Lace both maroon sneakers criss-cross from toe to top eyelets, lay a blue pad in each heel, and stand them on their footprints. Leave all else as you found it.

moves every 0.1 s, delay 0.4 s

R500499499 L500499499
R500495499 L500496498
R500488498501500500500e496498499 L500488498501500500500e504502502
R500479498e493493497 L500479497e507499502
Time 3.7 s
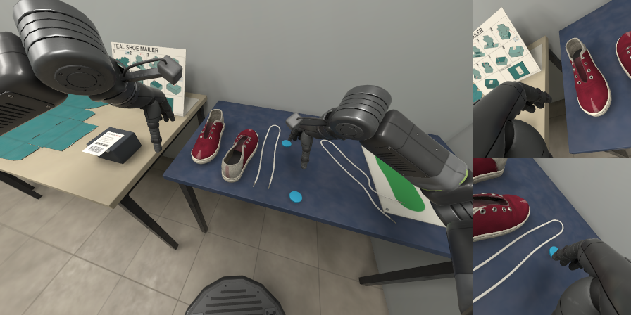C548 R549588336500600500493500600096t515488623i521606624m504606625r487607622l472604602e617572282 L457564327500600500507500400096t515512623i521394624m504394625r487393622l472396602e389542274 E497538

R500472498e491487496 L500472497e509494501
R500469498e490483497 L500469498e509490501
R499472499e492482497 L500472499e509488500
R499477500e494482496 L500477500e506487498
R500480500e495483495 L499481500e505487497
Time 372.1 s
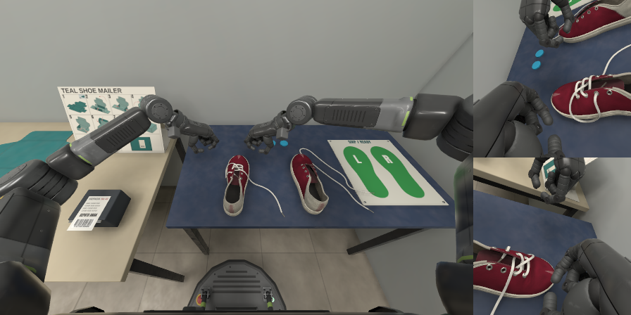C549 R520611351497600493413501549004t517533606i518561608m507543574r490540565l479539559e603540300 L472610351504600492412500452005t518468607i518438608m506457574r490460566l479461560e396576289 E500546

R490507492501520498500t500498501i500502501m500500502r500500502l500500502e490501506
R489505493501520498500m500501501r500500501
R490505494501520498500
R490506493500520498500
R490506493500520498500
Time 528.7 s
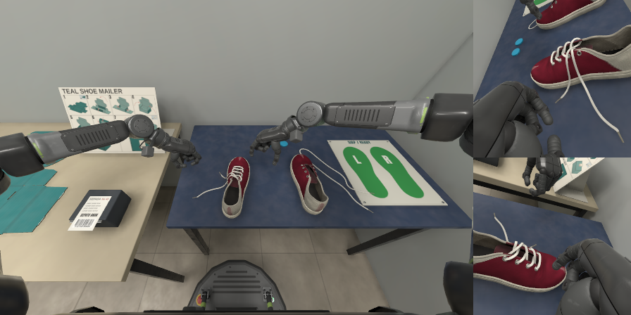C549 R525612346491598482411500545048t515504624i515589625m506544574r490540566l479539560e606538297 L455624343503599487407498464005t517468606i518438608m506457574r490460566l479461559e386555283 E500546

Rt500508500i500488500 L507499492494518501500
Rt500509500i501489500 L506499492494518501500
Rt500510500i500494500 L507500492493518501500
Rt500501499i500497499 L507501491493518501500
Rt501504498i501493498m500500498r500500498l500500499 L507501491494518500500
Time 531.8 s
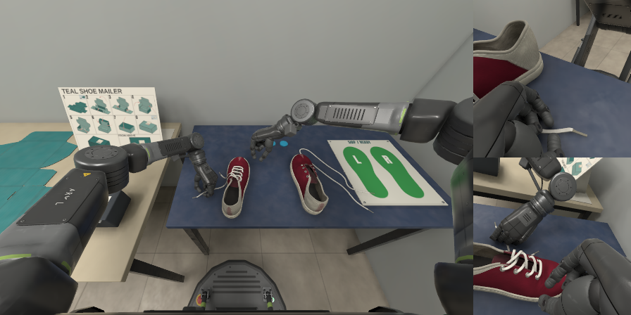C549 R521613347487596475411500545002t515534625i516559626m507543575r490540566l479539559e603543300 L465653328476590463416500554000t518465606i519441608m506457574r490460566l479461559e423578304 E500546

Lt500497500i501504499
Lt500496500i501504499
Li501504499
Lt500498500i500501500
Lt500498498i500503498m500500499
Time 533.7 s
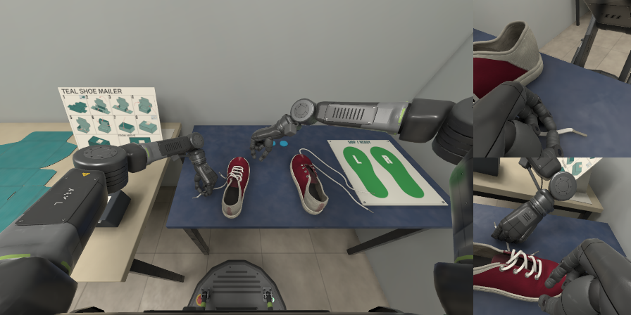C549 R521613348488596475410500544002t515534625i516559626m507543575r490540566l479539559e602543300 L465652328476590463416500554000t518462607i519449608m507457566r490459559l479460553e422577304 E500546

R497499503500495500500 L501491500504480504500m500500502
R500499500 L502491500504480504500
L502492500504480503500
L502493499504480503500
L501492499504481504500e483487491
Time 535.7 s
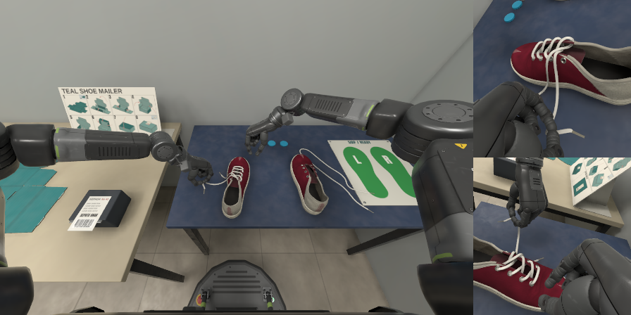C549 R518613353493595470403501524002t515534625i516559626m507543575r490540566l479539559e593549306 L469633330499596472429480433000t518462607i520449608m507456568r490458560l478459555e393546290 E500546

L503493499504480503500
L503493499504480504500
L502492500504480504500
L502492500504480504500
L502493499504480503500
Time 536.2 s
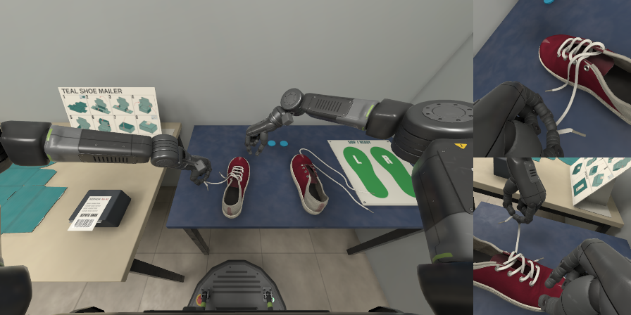C549 R518613353493595470403501524002t515534625i516559626m507543575r490540566l479539559e593549306 L470630330501598478457481412000t518462607i520449608m507456568r490458560l478459555e393544290 E500546

L503493499504481504500e517497512
L503493499503481504500e520495513
L503492499503480504500
L503492499504480504500
L504493499504480504500
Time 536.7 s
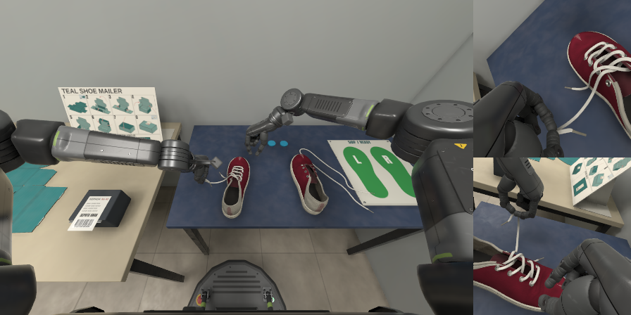C549 R518613353493595470403501524002t515534625i516559626m507543575r490540566l479539559e593549306 L471627331501599485491486401000t518462607i520449608m507456568r490458560l478459555e397545293 E500546

L505494500504481504500
L506494501504481504500
L511495503504481504500e530500514
L516497505503482503500e535500514
L522501507502488502500
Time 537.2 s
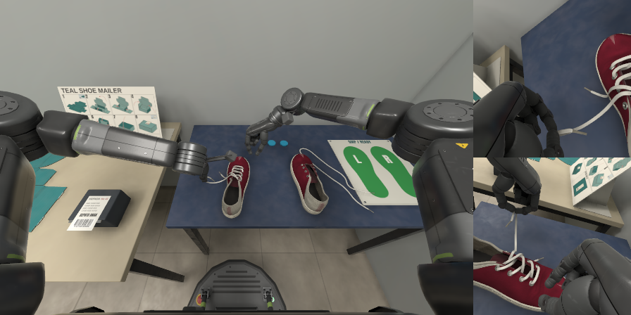C549 R517613353493595470403501524002t515534625i516559626m507543575r490540566l479539559e593549306 L472623331499600492525492404000t518462607i520449608m507456568r490458560l478459555e406543299 E500546

L524505508
L517505505
hold
L500499499
hold
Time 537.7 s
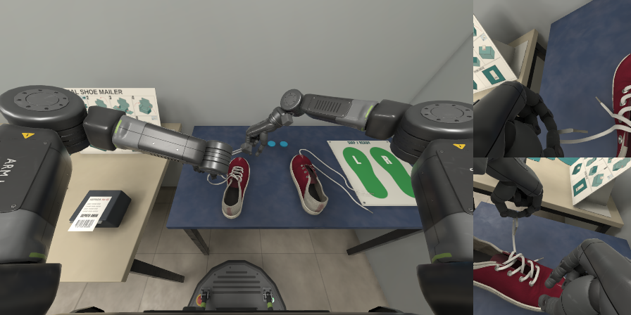C549 R517614353493595470403501525002t515534625i516559626m507543575r490540566l479539559e592550307 L478623334495600496553499415000t518462607i520449608m507456568r490458560l478459555e421545307 E500546

hold
hold
hold
R499499499 L499499500
hold
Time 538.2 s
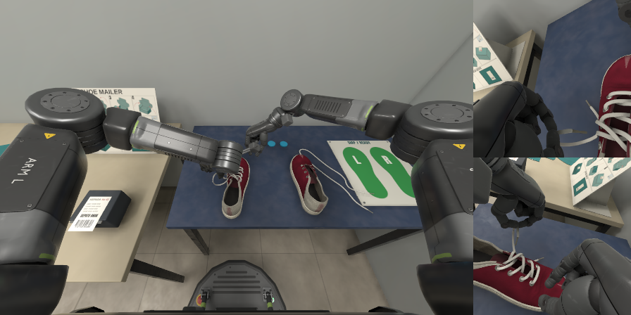C549 R517614353493595470403501524002t515534625i516559626m507543575r490540566l479539559e592550306 L483624335495600496553500416000t518462607i520449608m507456568r490458560l478459555e426547308 E500546

hold
L499499499
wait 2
L501499499500505501500
L501499500500510503500
L502499500499515504500
L503499501499517504500
L503499501499519504500
L502499501499518504500e496491498
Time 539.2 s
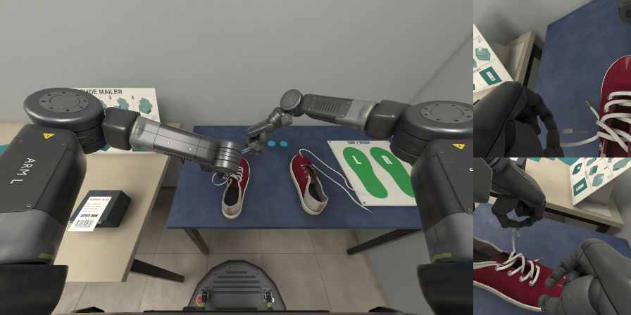C549 R517614353493595470403501524002t515534625i516559626m507543575r490540566l479539559e592550307 L483624336494600496552500414000t518462607i520449608m507456568r490458560l478459555e426546308 E500546

L502499500499514503500
L502498500499510502500
hold
L499499499500502500500
hold
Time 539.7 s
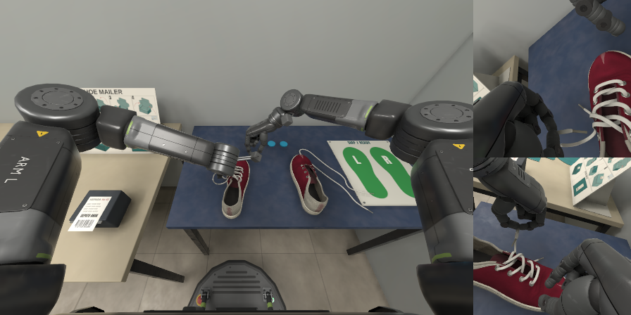C549 R517614353493595470403501524002t515534625i516559626m507543575r490540566l479539559e592550307 L484624336486599497525501403000t518462607i520449608m507456568r490458560l478459555e424544307 E500546

hold
L500499499
L502500499
L504502500
L505503500
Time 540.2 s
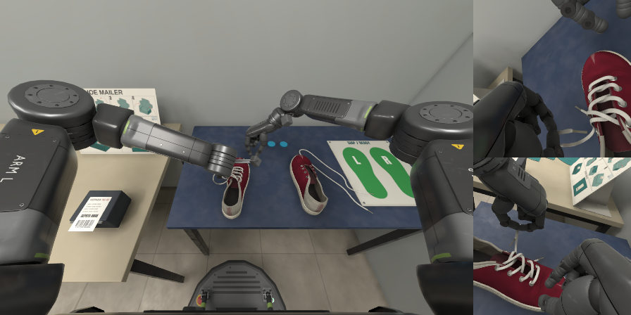C549 R517614354493595470403501524002t515534625i516559626m507543575r490540566l479539559e592550307 L484625337484599498516500401000t518462607i520449608m507456568r490458560l478459555e424543307 E500546

L503502499
hold
hold
hold
hold
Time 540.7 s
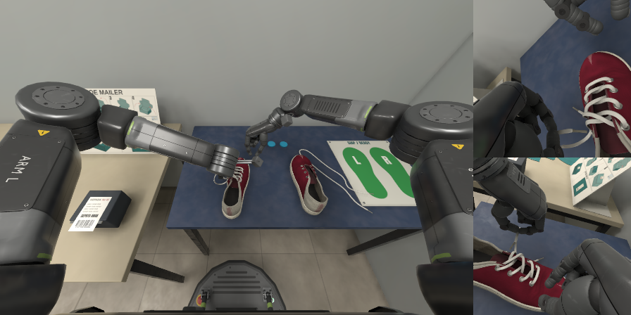C549 R517614353493595470403501524002t515534625i516559626m507543575r490540566l479539559e592550307 L486626337484599498516500401000t518462607i520449608m507456568r490458560l478459555e425544308 E500546

hold
L499500499
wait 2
L501500498
L503501497
L504502497
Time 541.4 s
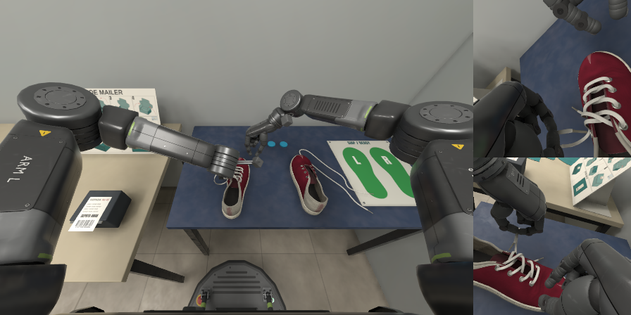C549 R517614354493595470403501524002t515534625i516559626m507543575r490540566l479539559e592550307 L485626337484599498516500401000t518462607i520449608m507456568r490458560l478459555e425544308 E500546

L503502498
hold
hold
hold
hold
L500499499
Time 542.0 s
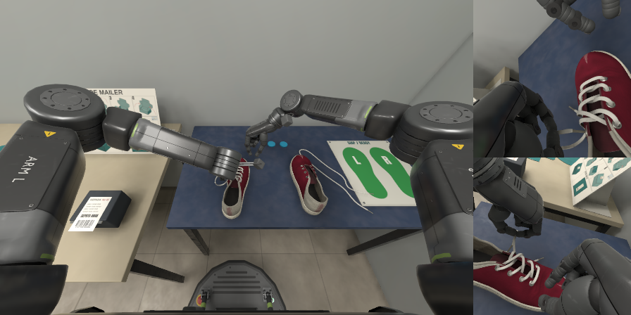C549 R517614354493595470403501524002t515534625i516559626m507543575r490540566l479539559e592550307 L487627336484599498516500401000t518462607i520449608m507456568r490458560l478459555e427545308 E500546

L501501499499502497500
L503503499497504494500
L503504499496504491500
L502504498495502490500
L501505498494502487500
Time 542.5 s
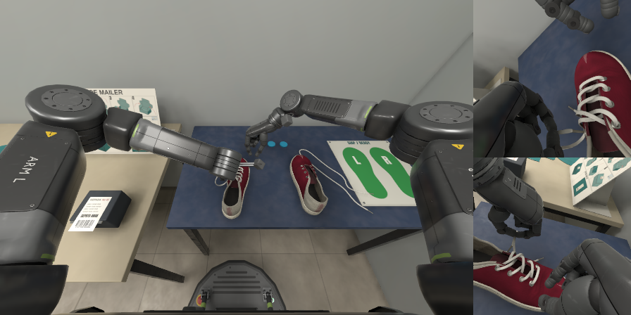C549 R517614353493595470403501524002t515534625i516559626m507543575r490540566l479539559e592550307 L487627336484599498516500401000t518462607i520449608m507456568r490458560l478459555e427545308 E500546

L501505499493504485500
L501505500493506484500
L501504500494508486500e475508490
L503503500496509489500e483504493
L504502500498510493500
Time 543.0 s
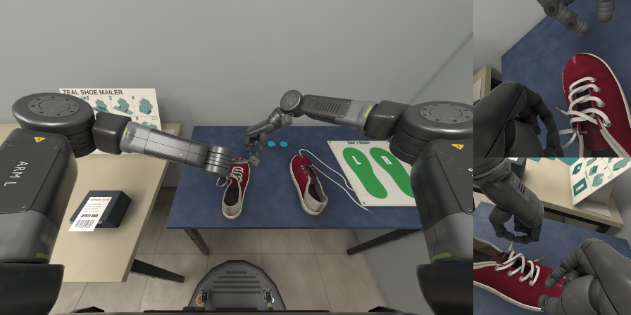C549 R517614353493595470403501524002t515534625i516559626m507543575r490540566l479539559e592550307 L489630336499600491510491401000t518462607i520449608m507456568r490458560l478459555e419548306 E500546

L506500499505510496500
L505500497511510497500
L504500496514509497500
L503500497514508496500
L502500498512506497500
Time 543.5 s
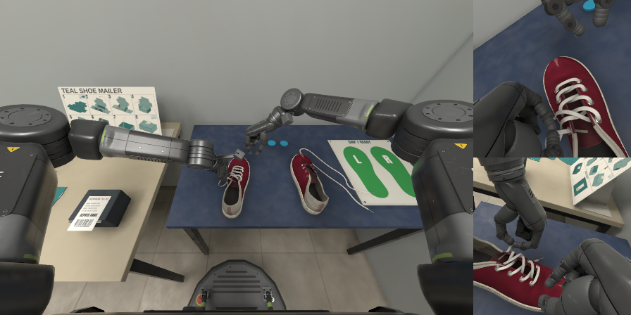C549 R517613353493595470403501524002t515534625i516559626m507543575r490540566l479539559e593549306 L491631335518597481494482402000t518462607i520449608m507456568r490458560l478459555e409551302 E500546

L502500498510505498500
hold
L500499498502501499500
hold
L500499499
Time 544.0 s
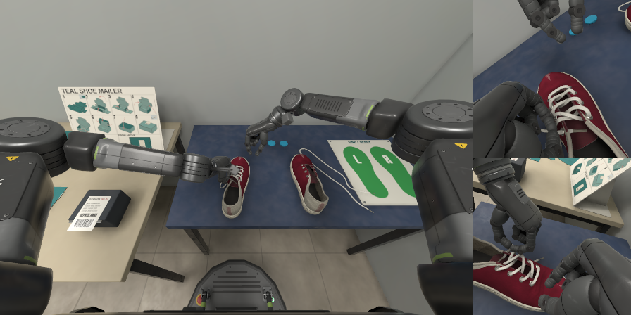C549 R517613353493595470403501525002t515534625i516559626m507543575r490540566l479539559e593549306 L493632335521598498479503402000t518462607i520449608m507456568r490458560l478459555e405556299 E500546

hold
hold
hold
hold
R500499497501503500500t500499500i500501500
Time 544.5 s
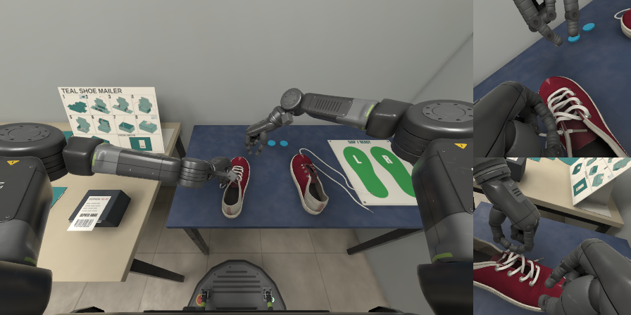C549 R517613353493595470403501524002t515534625i516559626m507543575r490540566l479539559e593549306 L493632335522598503476508403000t518462607i520449608m507456568r490458560l478459555e403558298 E500546

R501500494503507500500
R502500491506511501500
R502500489509514501500e522483486
R502501487510517501500e521476484
R501501487510518501500
R501501487510518501500
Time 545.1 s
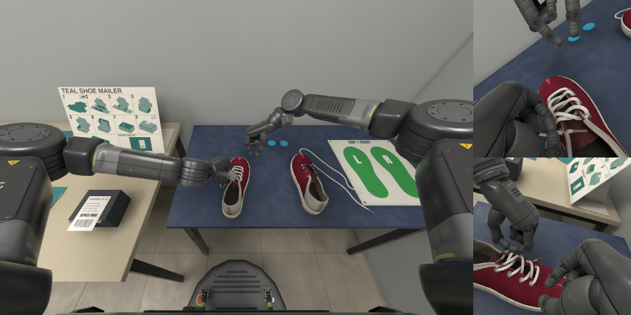C549 R517613352492596472404500529003t515533625i516560626m507543575r490540566l479539559e595548305 L493632335522598503476508403000t518462607i520449608m507456568r490458560l478459555e404558298 E500546

R501501488510517500500e489453493
R501500490507513500500e486459495
R500499493504509501500e488476498
R498500493502505501500
R497501492502504501500e518522497
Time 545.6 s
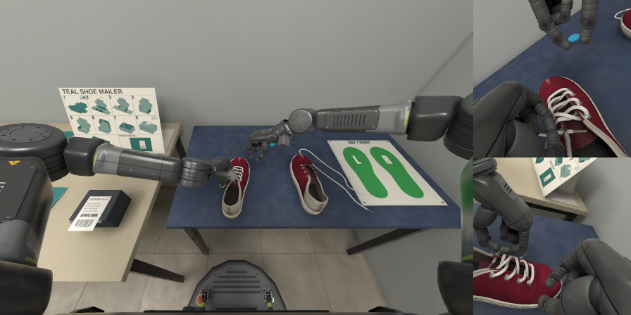C549 R518615348485598491416492554004t515533625i516560626m507543575r490540566l479539559e603536299 L493632335522598503476508403000t518462607i520449608m507456568r490458560l478459555e403558299 E500546

R500500495503505501500e526535495
R503499498504506500500e524535494
R502499498504506500500
R500501494505509500500
R500501490507513500500
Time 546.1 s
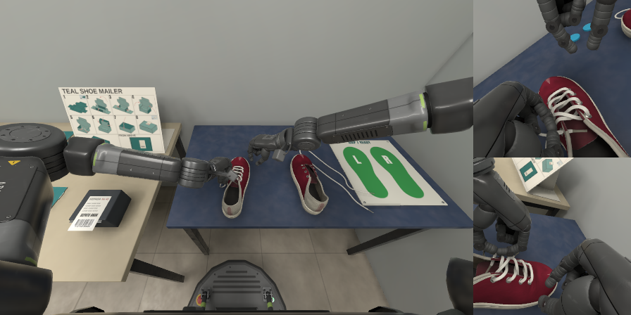C549 R518615344483599501424487564004t515533625i516560626m507543575r490540566l479539559e602528297 L493632335522598503476508403000t518462607i520449608m507456568r490458560l478459555e404558299 E500546

R501501487510517501500
R501501487511518501500
R500501487511518501500
R500501488510518501500
R499501487510518501500
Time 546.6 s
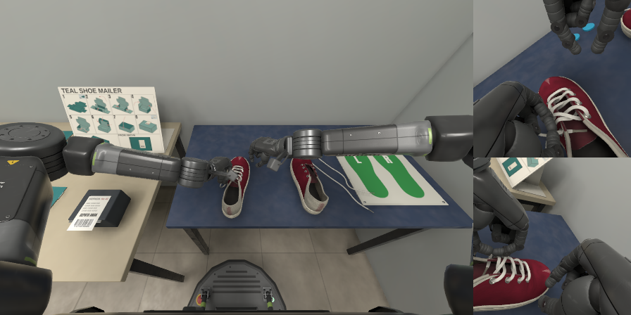C549 R519616342484598511434481573004t515533625i516560626m507543575r490540566l479539559e612544294 L493631335522598503476508403000t518462607i520449608m507456568r490458560l478459555e404558298 E500546

R500502487510518501500
R500502487511518500500e479523513
R500503487511518500500e474524515
R499502486510518500500e470525515
R498503486510518501500e467528514
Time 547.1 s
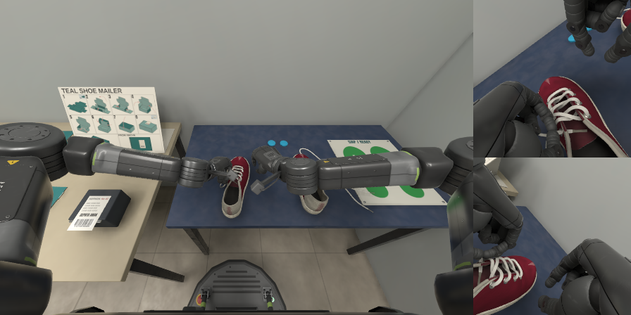C549 R519616337489594532460466585004t515533625i516560626m507543575r490540566l479539559e612560294 L493631335522598503476508403000t518462607i520449608m507456568r490458560l478459555e403558299 E500546

R497502487510518500500e463528513
R496504488510518500500
R485503488508512502500e468549496
R481501490505506503500e481574471
R493501494503507501500e492588446
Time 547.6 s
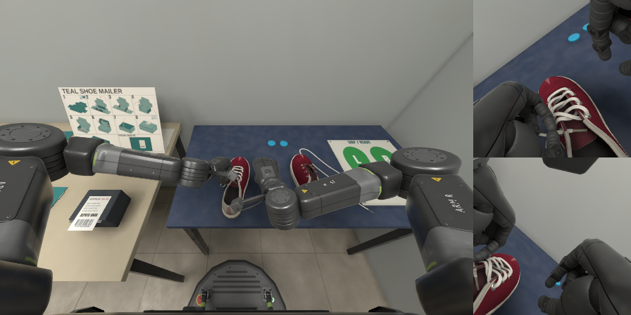C549 R519618331499587550488450586004t515533625i516560626m507543575r490540566l479539559e599573301 L493632335522598503476508403000t518462607i520449608m507456568r490458560l478459555e404558299 E500546

R508502498504509498500e494570446
R509503498504509497500e492540465
R501502498504507498500e488519486
R490501498503505500500e480515492
R478504497503504500500e469521489
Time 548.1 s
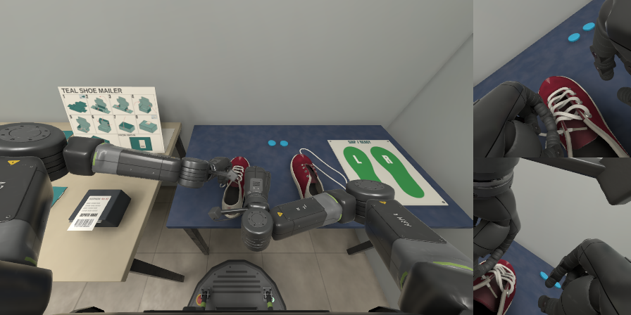C549 R514619327507581558507441581004t515533625i516560626m507543575r490540566l479539559e587602293 L493632335522598503476508403000t518462607i520449608m507456568r490458560l478459555e404558298 E500546

R469505497e461524484
R465506499500501500500e459524480
R470507502498501501500e465519479
R480511505495500502500e475515480
R489513508492500502500e484511483
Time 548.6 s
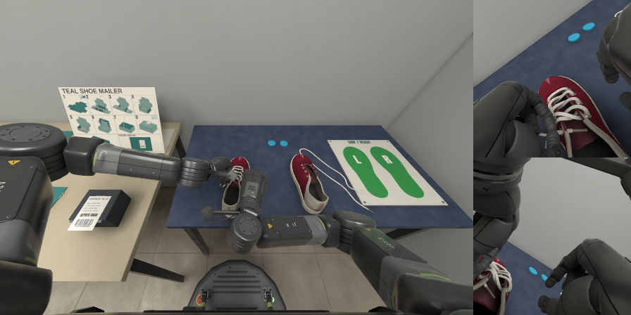C549 R513620326516577561515437576004t515533625i516560626m507543575r490540566l479539559e578616282 L493632335522598503476508403000t518462607i520449608m507456568r490458560l478459555e404558299 E500546

R495513508491500502500e490508487
R498511507492500502500e493505491
R501510505493500502500
R502508505495500502500
R502507504496500502500
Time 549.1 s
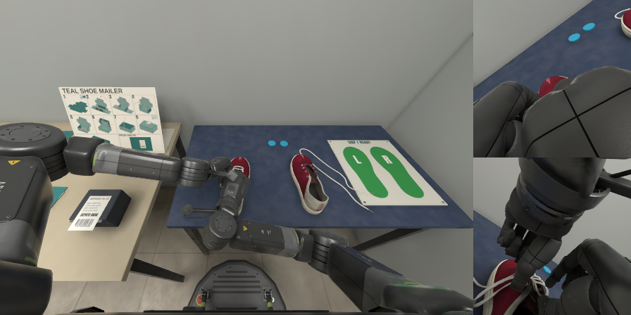C549 R500626328516581556517442580004t515533625i516560626m507543575r490540566l479539559e563625272 L493632336522598503476508403000t518462607i520449608m507456568r490458560l478459555e404558299 E500546

R502506504497500501500t500502499
hold
hold
Rt500502499
Rt500503499
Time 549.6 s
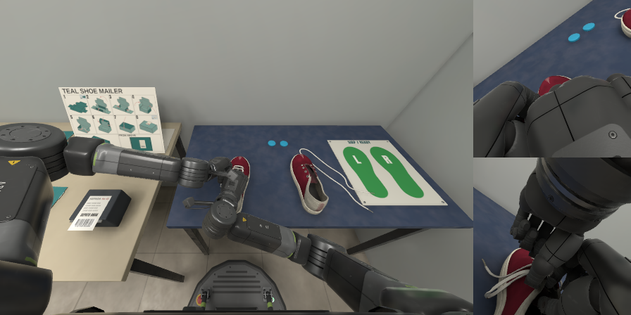C549 R500631330514588546519452586005t515532625i516560626m507543575r490540566l479539559e562627269 L493632336522598503476508403000t518462607i520449608m507456568r490458560l478459555e404558299 E500546

hold
hold
hold
Rt501503500
R502500500
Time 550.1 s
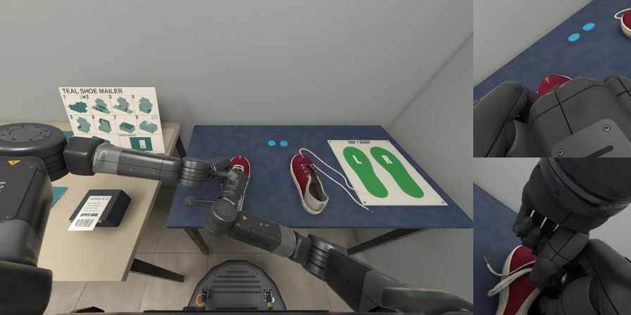C549 R500632331514588545519453586004t515532624i516560626m507543575r490540566l479539559e562627269 L493632336522598503476508403000t518462607i520449608m507456568r490458560l478459555e404558299 E500546

hold
R501499500
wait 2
R501495500
R501491500
R501489500501500500500
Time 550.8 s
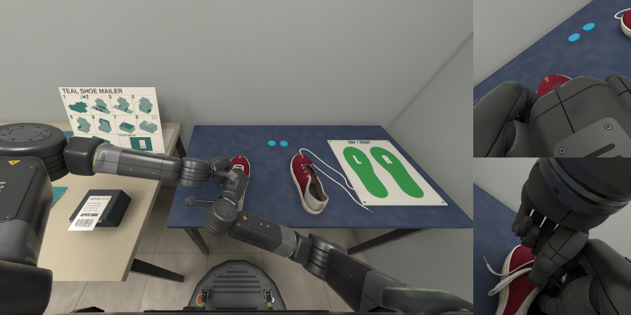C549 R500632331514588545519453586003t515534624i516560626m507543575r490540566l479539559e562627269 L493632336522598503476508403000t518462607i520449608m507456568r490458560l478459555e404558299 E500546

R501490500502499500500
R501492501505499499500 L501499501
R502495501507498498500t500501500 L502499502
R502498501506499498500 L502499503
Rt500500499 L502499504
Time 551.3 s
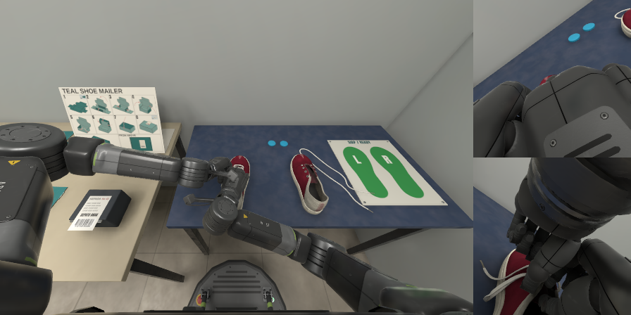C549 R500629331514588546518452586003t515534624i516560626m507543575r490540566l479539559e561626270 L493632335522598503476508403000t518462607i520449608m507456568r490458560l478459555e404558299 E500546

hold
hold
R501499500t500501500
hold
hold
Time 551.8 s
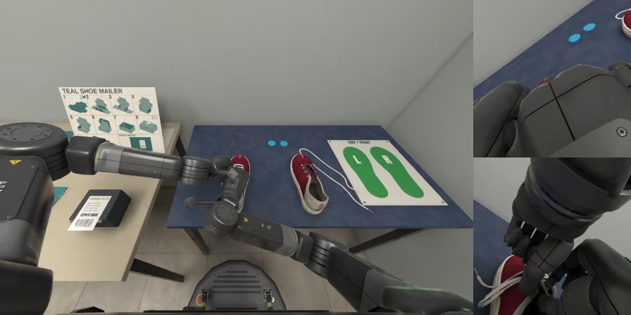C549 R500627332515584552516446583003t515534624i516560626m507543575r490540566l479539559e563626271 L494632337522598503476508403000t518462607i520449608m507456568r490458560l478459555e404558299 E500546

hold
hold
hold
L502499499
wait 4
R501499497503499500500 L498499500499496499500
R501499494506499499500 L496498501499493498500e499500499
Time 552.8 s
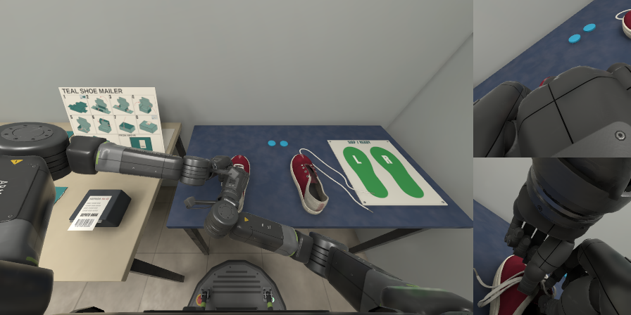C549 R500627332515584552516446583004t515533624i516560626m507543575r490540566l479539559e563626271 L494632337522598503476508403000t518462607i520449608m507456568r490458560l478459555e405558299 E500546

R501499493507499499500 L494497502499490498500
R500499494506499499500t499500500 L494497502499489498500
Rt500499500 L495498501499490498500
L497498500499493498500
L499498500
hold
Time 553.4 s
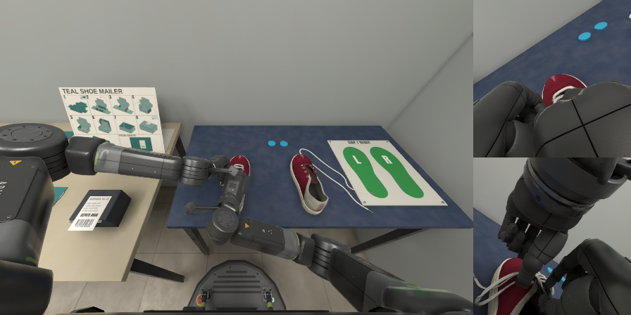C549 R501627330515580558515440579003t515534624i516560626m507543575r490540566l479539559e565627270 L492631338524597504487507401000t518462607i520449608m507456568r490458560l478459555e404558299 E500546

L503500499499504498500
L505501499500509497500
L506502499503512496500
L506501499506513496500
L506501498507511497500
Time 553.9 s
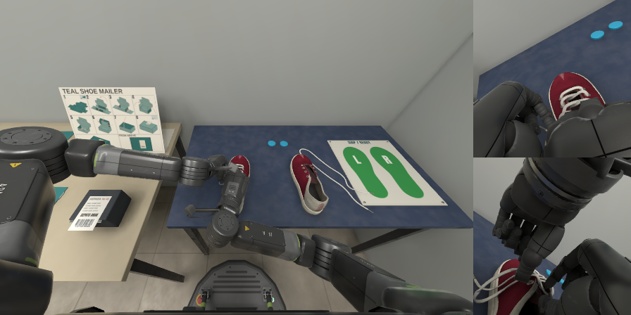C549 R500627330515579560514438578004t515533624i516560626m507543575r490540566l479539559e565627269 L491631338526596504495506400000t518462607i520449608m507456568r490458560l478459555e404560299 E500546

L504500498507508498500
L503499499505505499500
hold
hold
hold
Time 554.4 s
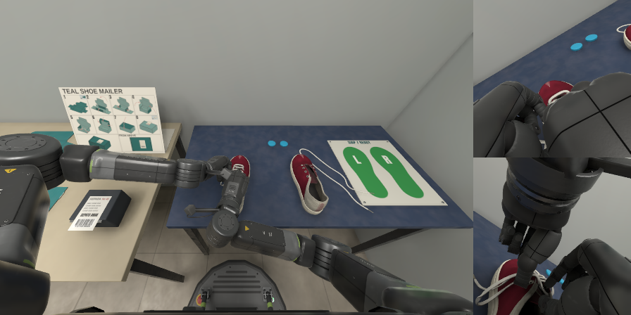C549 R501627330515579560514439578004t515533624i516560626m507543575r490540566l479539559e565627269 L494632338532594506476514404000t518462607i520449608m507456568r490458560l478459555e400562296 E500546

hold
R502501504499500500500
R503503507497500500500
R503504508496500501500e501498505
R502504505495500501500e500498504 Le501497501
R501505503495501501500e499499502
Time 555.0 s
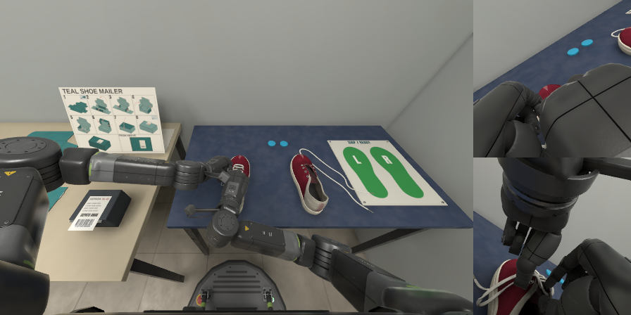C549 R501627330515579560514439578004t515533624i516560626m507543575r490540566l479539559e565627269 L494632338533594507474517405000t518462607i520449608m507456568r490458560l478459555e399563295 E500546

R501505502495501501500t500502500
R501506501495500502500
R501505501495500502500t500503500
R501503500
hold
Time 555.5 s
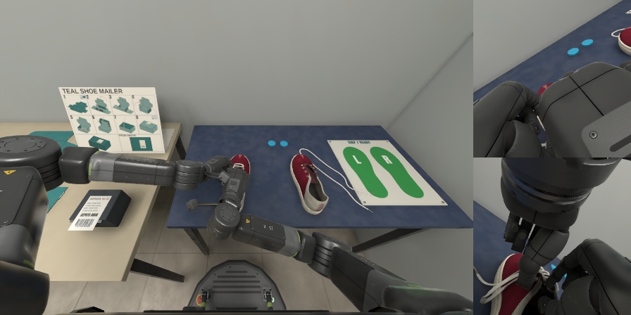C549 R501630333514583554515444582005t515532624i516560626m507543575r490540566l479539559e565626271 L494632338533594508474517405000t518462607i520449608m507456568r490458560l478459555e400563295 E500546

hold
Rt500502499
hold
L500499500500498500500
L497498500501494501500
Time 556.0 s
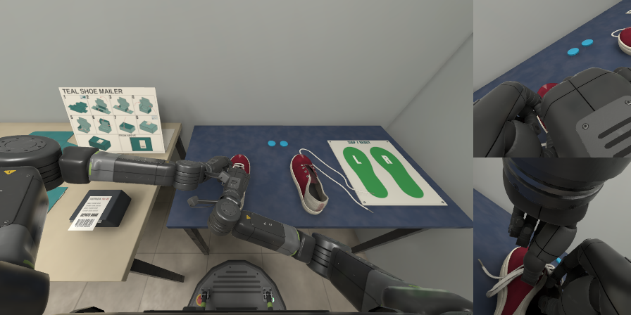C549 R501632333513586548516450585004t515533625i516560626m507543575r490540566l479539559e565626270 L494632338533594507474517405000t518462607i520449608m507456568r490458560l478459555e400563296 E500546

Rt501502500 L495497501501491501500
L495496501501489501500
L495497502501490501500
L497497502
L498498502500500501500
L500499503500506500500
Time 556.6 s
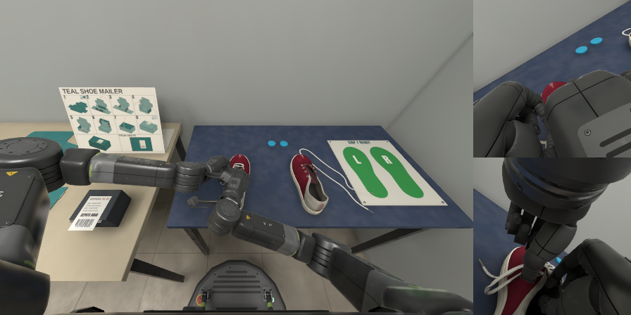C549 R501632333513586549516450585003t515533624i516560626m507543575r490540566l479539559e565626270 L493631339532594511482517403000t518462607i520449608m507456568r490458560l478459555e400564295 E500546

L501500504500509500500
L501499504500510499500e497491499
Rt501502499 L501498502500507499500
hold
L502500499499503500500
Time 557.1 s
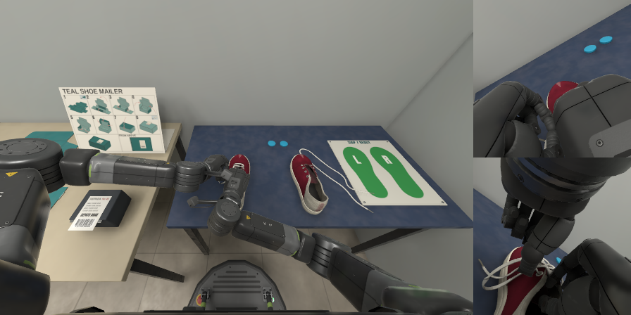C549 R501632333513586549516450585003t515533625i516560626m507543575r490540566l479539559e565626270 L491631340531594512484518403000t518462607i520449608m507456568r490458560l478459555e399564295 E500546

L504501499498506499500
L506502499499509497500
L506502499501510496500
L506502498505510496500
L506500497510509496500
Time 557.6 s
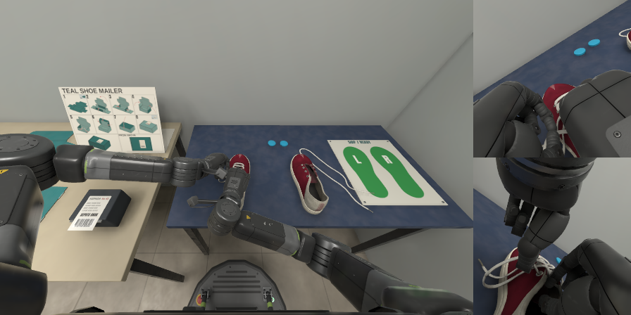C549 R501632333513586549516450585003t515534624i516560626m507543575r490540566l479539559e565626270 L492631341533594508474517405000t518462607i520449608m507456568r490458560l478459555e398561295 E500546

L506500496513508496500
Rt501501500 L504500497512507496500
L503500498508505498500
L502499499
hold
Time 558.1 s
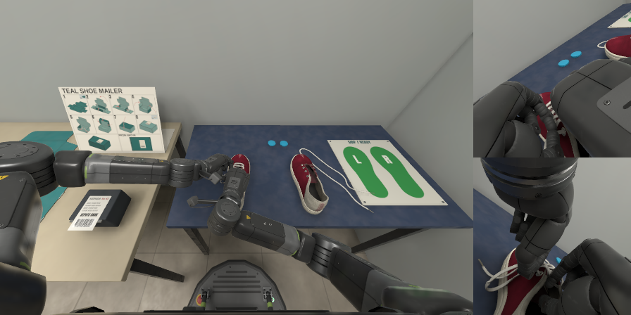C549 R501632333513586549516450585003t515534624i516560626m507543575r490540566l479539559e564626270 L495631340539591510460527412000t518462607i520449608m507456568r490458560l478459555e396564293 E500546

Rt500501500
hold
hold
hold
R501500500
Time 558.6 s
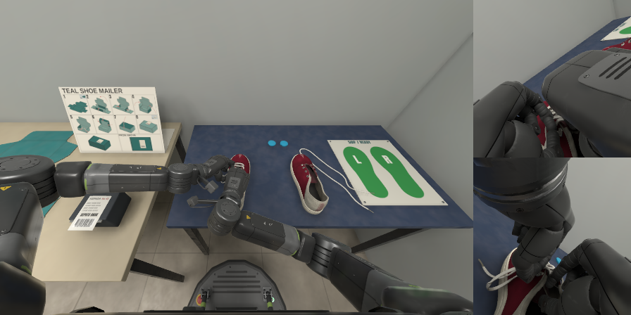C549 R501632333513586549516450585003t515534624i516560626m507543575r490540566l479539559e565626270 L496632340542589516456536418000t518462607i520449608m507456568r490458560l478459555e394570289 E500546

Rt500501500i500496500
Rt499500500i501494500
Rt500501500i501493500
Rt500501500i501493499
Ri501493499
Rt500502499i500497499
Rt501507498i501494498m500500498r500501499l500500499
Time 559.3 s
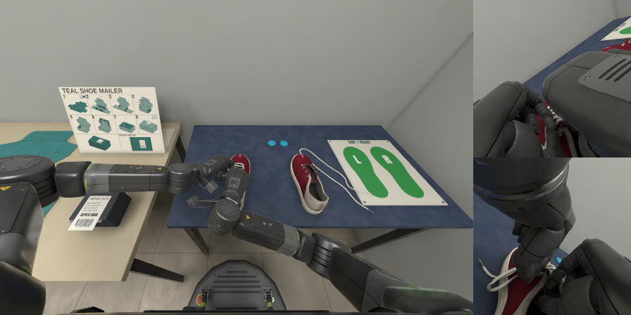C549 R501632333513586549516450585002t515533625i516556626m507543575r490540566l479539559e565626270 L496632340542589516456536417000t518462607i520449608m507456568r490458560l478459555e394571289 E500546

Rt501511497i501493497m500500497r500500497l501500497
Rm500500497
R501498500t501510498m500500497r500500497
R501496500m500500497r500500497l500500497
R501495500t501511498i501497499m500500497r500500497
